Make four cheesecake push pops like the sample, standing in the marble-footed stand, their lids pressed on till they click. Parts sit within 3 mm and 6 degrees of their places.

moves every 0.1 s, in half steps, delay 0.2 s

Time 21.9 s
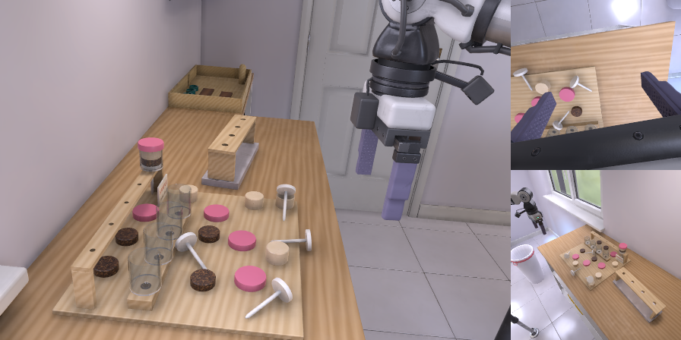C525 R541560372500600500502500400110e618519323

B522456494
B522455494
B522454494
B522453494
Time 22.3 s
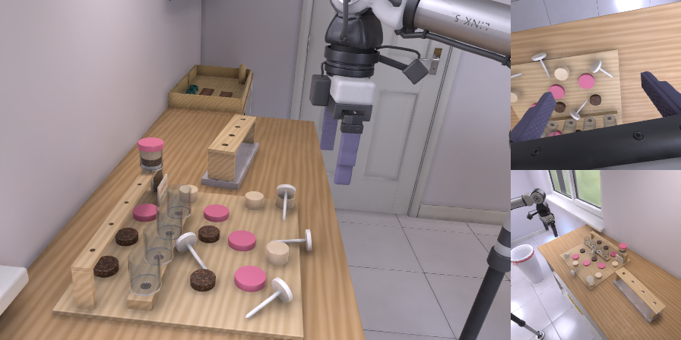C525 R531560393500600500501500400110e607519343

B523453494
B523454495
B522455495
B521456494
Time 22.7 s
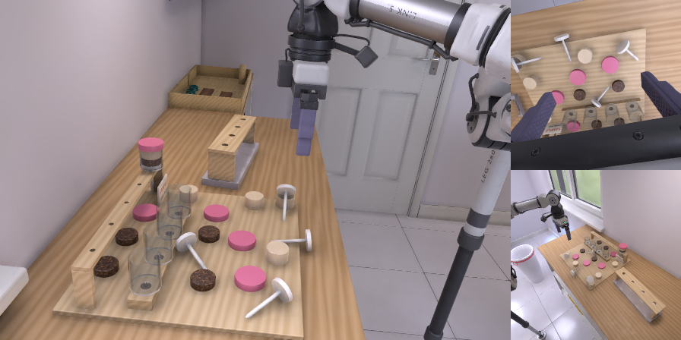C525 R521560416500600500499500400110e596519364

B521457494
B521458494
B520459495
B519461495
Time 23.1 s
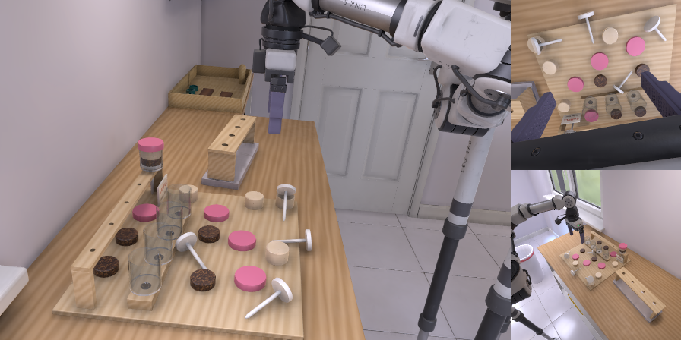C525 R512560437500600500497500400110e586519384

B518463496
B517465496
B516468496
B514471496
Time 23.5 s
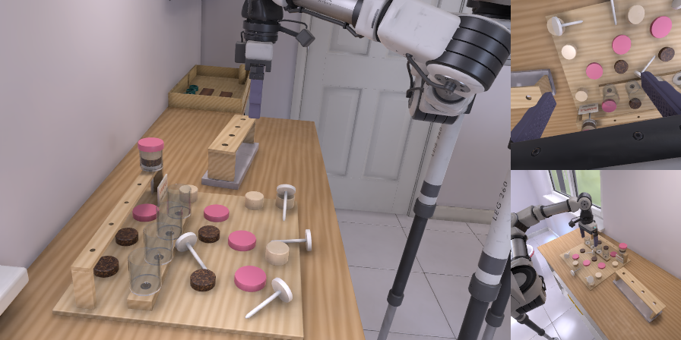C525 R503560456500600500496500400110e577519402

B513473496
B512476497
B510479497
B508483498
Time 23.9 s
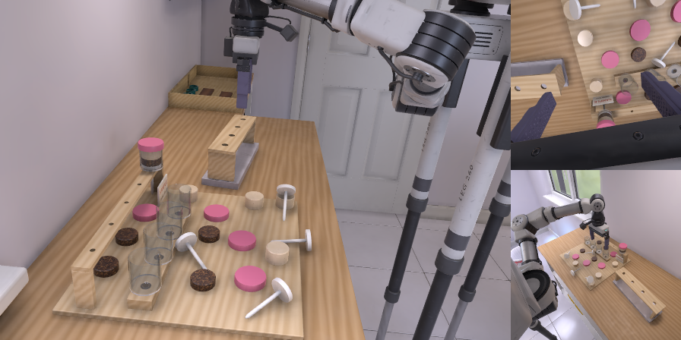C525 R498560470500600500495500400110e570519416

B507486498
B505490499
B504493499
hold
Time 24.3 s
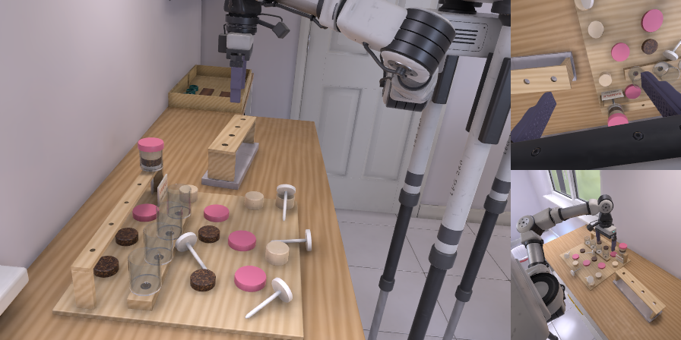C525 R494560478500600500494500400110e566519425

hold
hold
hold
hold
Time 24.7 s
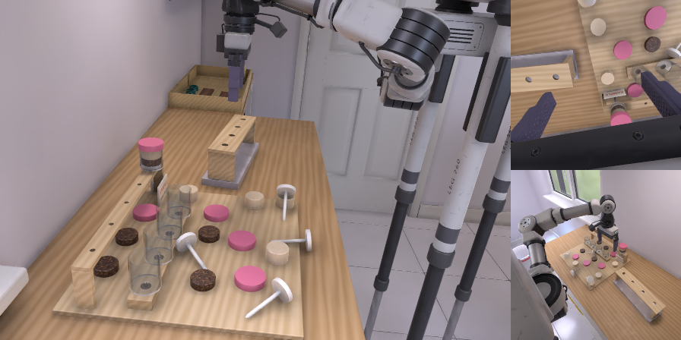C525 R494560480500600500494500400110e565519427

R500498500
R498486497
R493476493500498500460
R480482480500494500460
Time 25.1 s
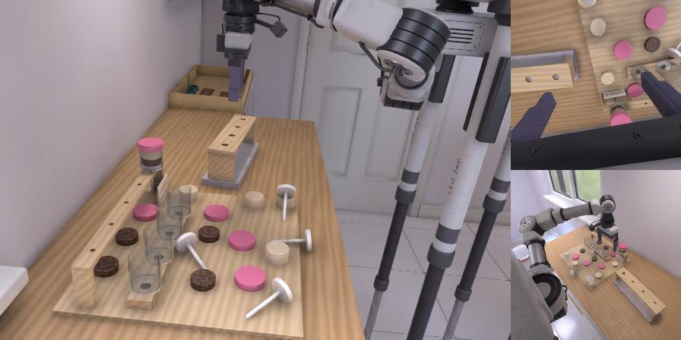C525 R494560479501600500494500400110e565519427

R464500464500490500460
R447532444500480500500
R433560431500470500460
R430584426498464501500
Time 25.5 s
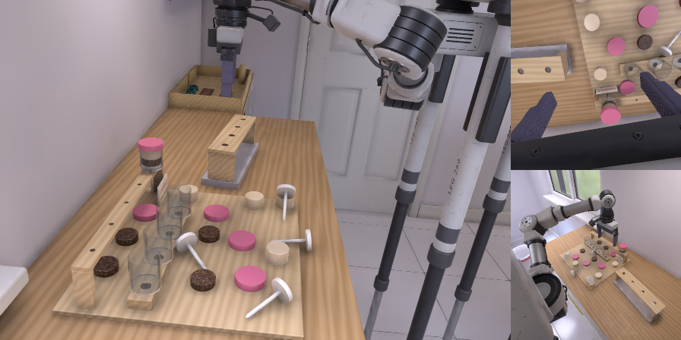C525 R488558474501600501500501400100e564518428

R432598430499460503500
R439608437499460503500
R448612443498462501500
R463606458498472501500
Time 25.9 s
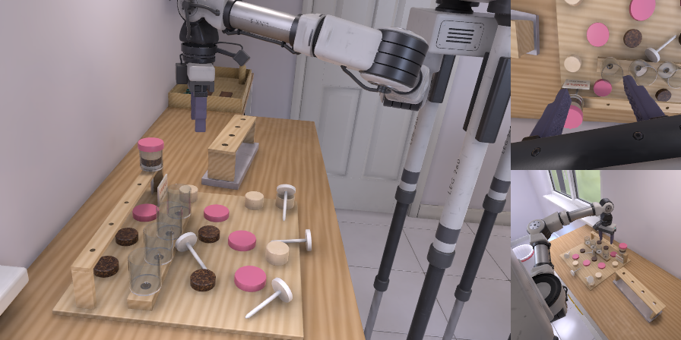C525 R474576459501600501526501403068e558526427

R476590475499482503500
R488564489499490503500
R495540496
R499518498
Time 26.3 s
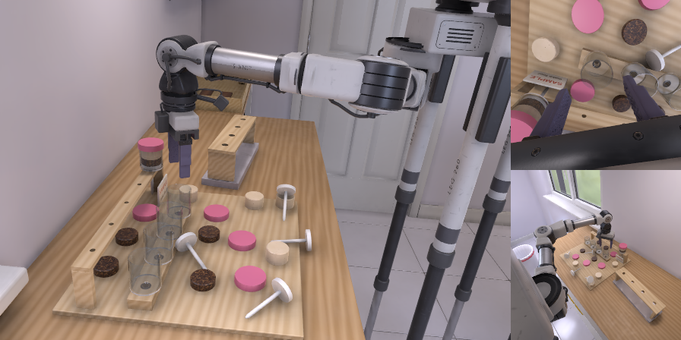C525 R467597452500600500543500410068e554537426

R500506500500500500500
hold
hold
R501520502
R503540501
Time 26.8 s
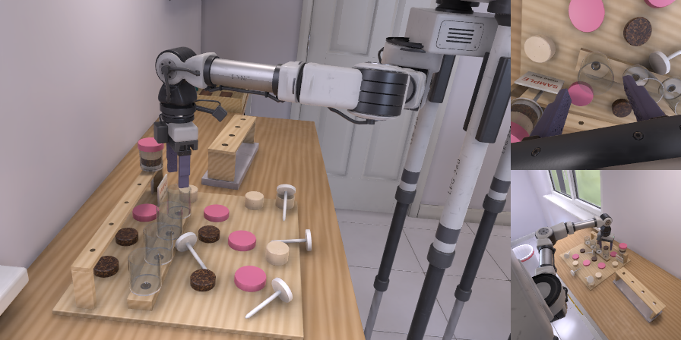C525 R467601451500600500544500410068e554539426

R503546501
R500540500
R500534500
R500526500
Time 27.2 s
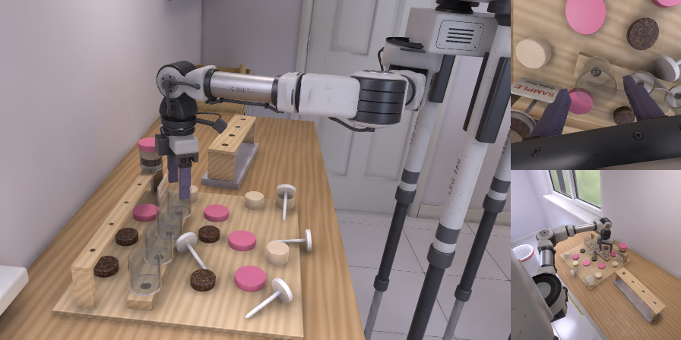C525 R467608452500600500544500410068e554542425

R500514500
hold
hold
R500500500499500498477
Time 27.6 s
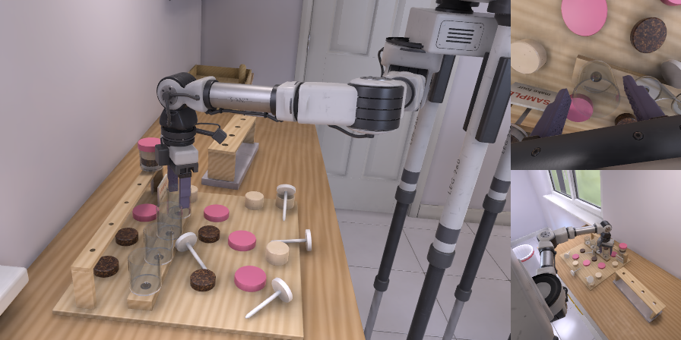C525 R467613452500600500544500410068e553545425

hold
hold
hold
R500500500
hold
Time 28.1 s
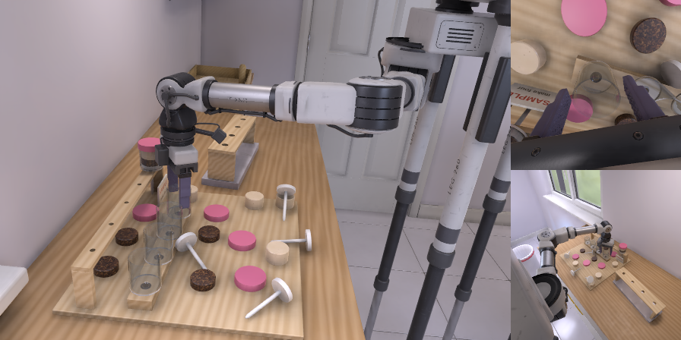C525 R467613452501600500544499410064e553545425

hold
hold
R500486500
R501468502
R503450508
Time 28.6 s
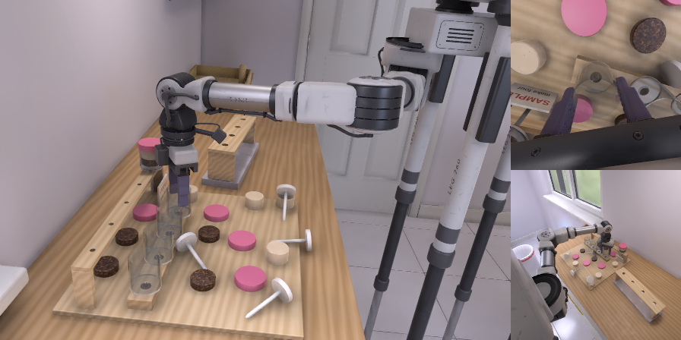C525 R467613452501600500544499410051e553545425

R505440518
R512432547
R522428581
R529434606
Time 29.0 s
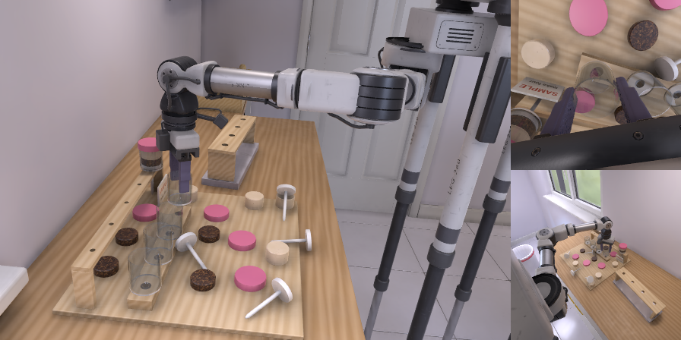C525 R468603453501600500544499410051e553540426

R531442616
R532452622e476460525
R533458627e470460531
R534462628
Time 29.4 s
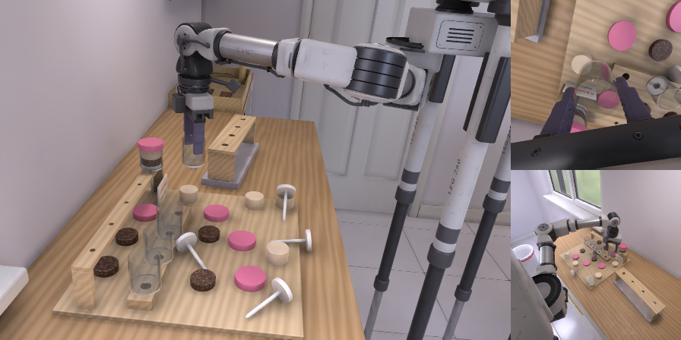C525 R473589474500600499544499410051e551531429

R535466630
R535472630
R535476630e444494549
R535480630e435508554
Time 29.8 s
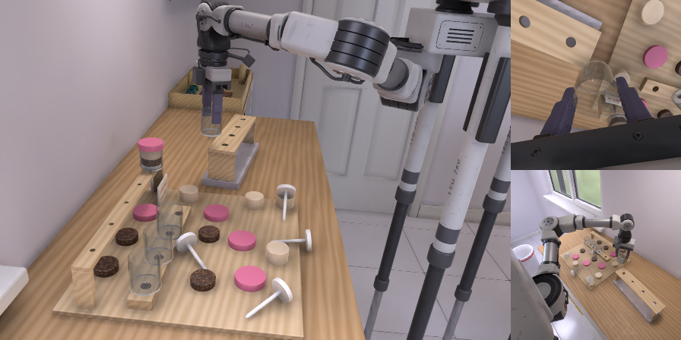C525 R480581500501600499544499410051e544524437

R535486630
R534490633
R534496633503502501500
R535506630e435520588
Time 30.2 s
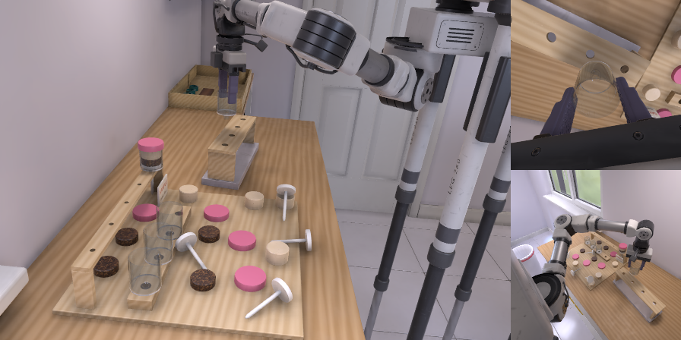C525 R488576528501600499544499410051e531522449

R532516622e439528590
R525530601e453522578
R520538575
R512538540
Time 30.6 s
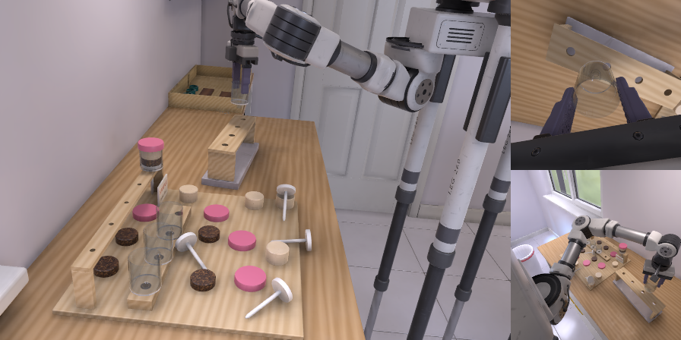C525 R495577556501600500543500410051e518524468

R505530516
R499518503
R500506500500500500500
hold
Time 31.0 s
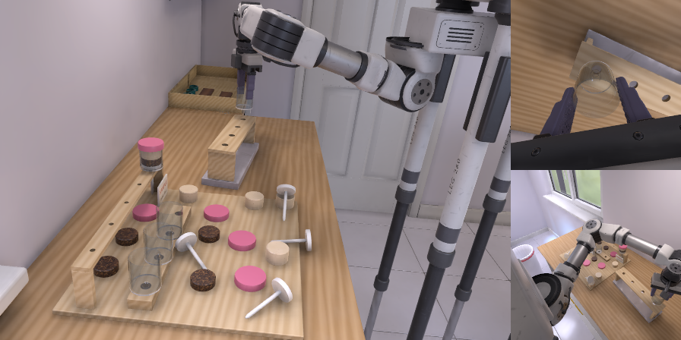C525 R498585566501600500543500410051e513526477

hold
hold
R500504500
R499508498
R499512498
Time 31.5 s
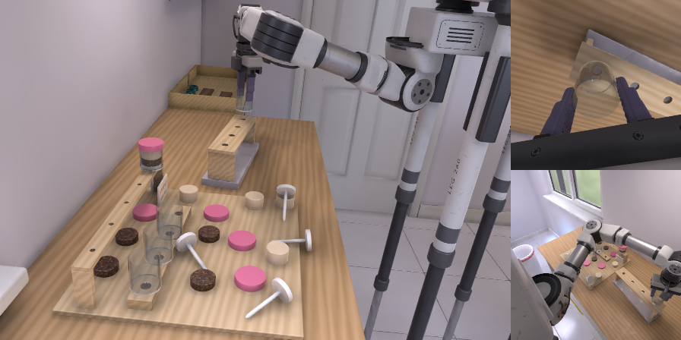C525 R498586566501600500543500410051e513527477

R499512498
R499512498499500498500
R499512498
R500512500
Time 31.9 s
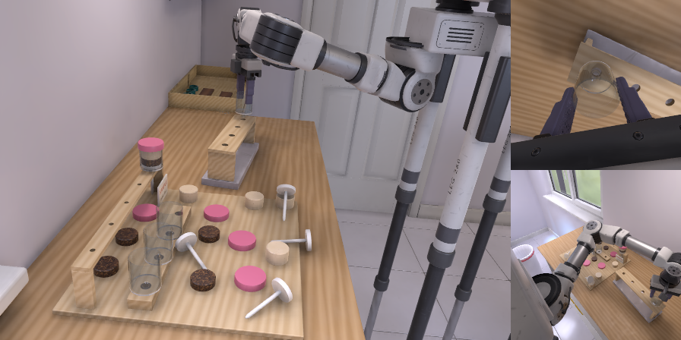C525 R498588566501600500543500410051e513528476

R502510499
R502510499
R500512500
R500512500
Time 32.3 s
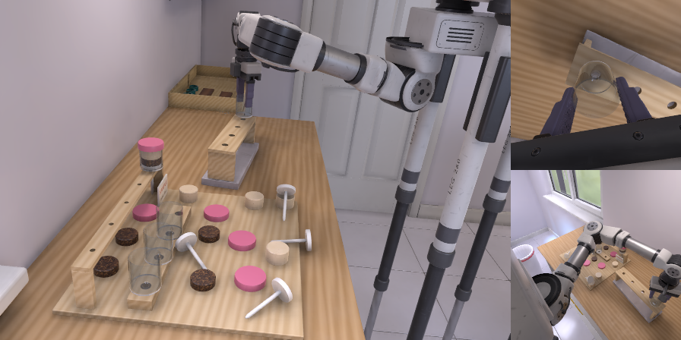C525 R498591566501600500543499410051e512529476

R500512500
R500510500
R500506500
hold
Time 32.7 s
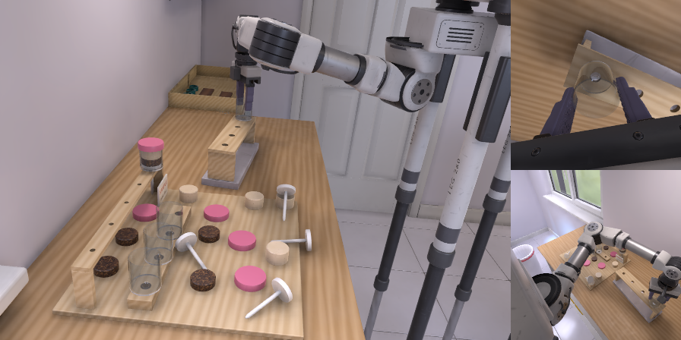C525 R498593565501600499543499410051e512530476

hold
R500502500500500500513
hold
hold
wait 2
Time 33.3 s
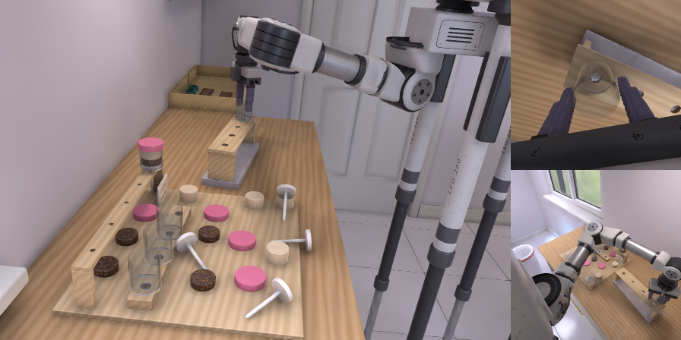C525 R498594565501600499543499410064e512530476

hold
R500486500
R500472500
R499458498
R497452492
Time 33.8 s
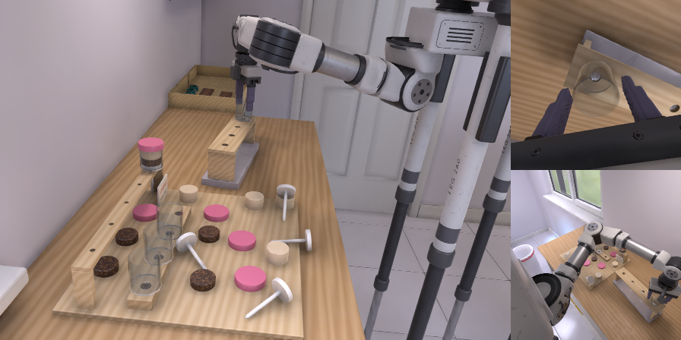C525 R498592566501600500543499410064e512530476

R492450469
R487454444500500500504
R480462411
R474470388
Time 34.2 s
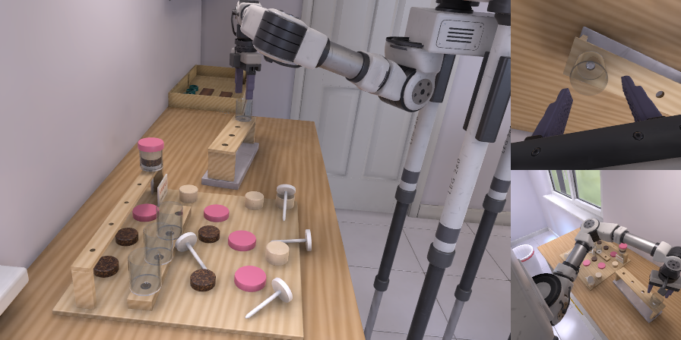C525 R497582561501600500543499410064e514526474

R470480374
R469486372
R469494372
R471500371
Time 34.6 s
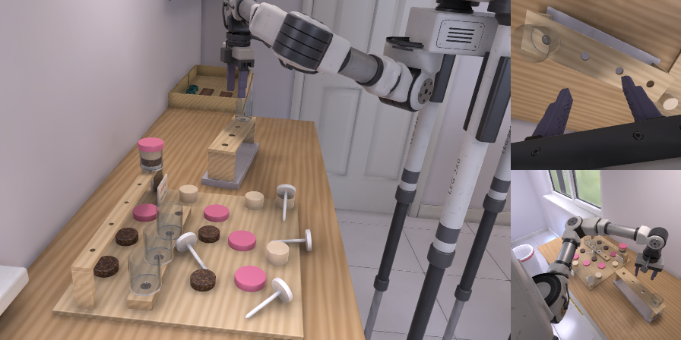C525 R491576537501600500543500410064e524525456

R469504369
R468506370
R469510372
R469512372
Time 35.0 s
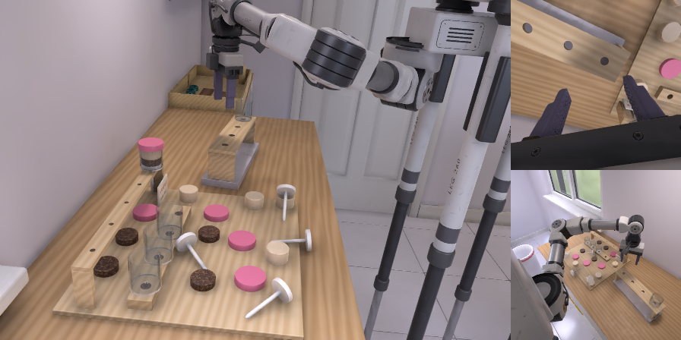C525 R485576510501600501543500410068e537530440

R471514371
R471518371
R469522372
R468526375
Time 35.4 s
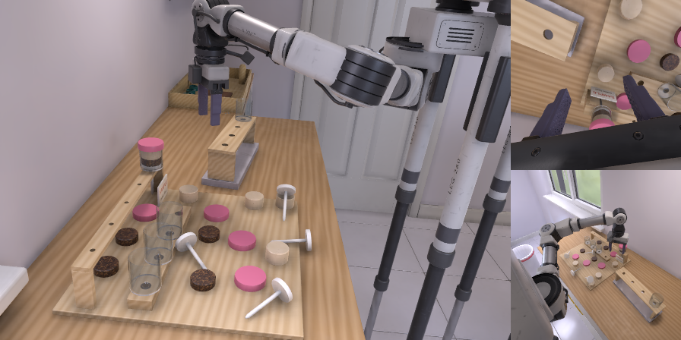C525 R478579483501600501543500410068e548534430

R468530375
R469534377
R472542380
R473550389
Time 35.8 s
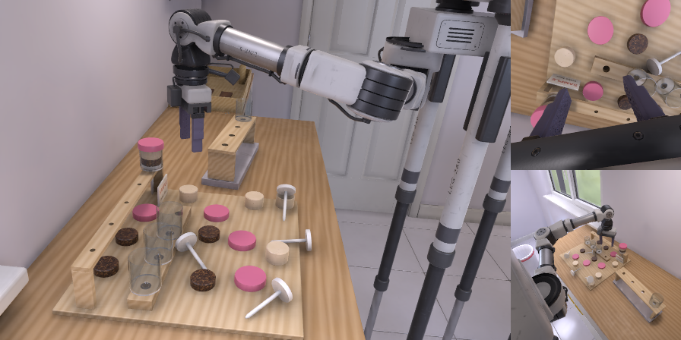C525 R472585456501600501543500410068e554539425

R478554412
R484554439
R491544468
R494530487
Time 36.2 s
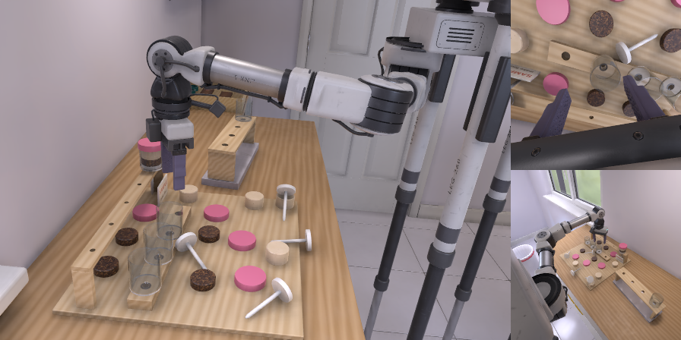C525 R467595434502600501543500410068e556544424

R496516498
hold
hold
hold
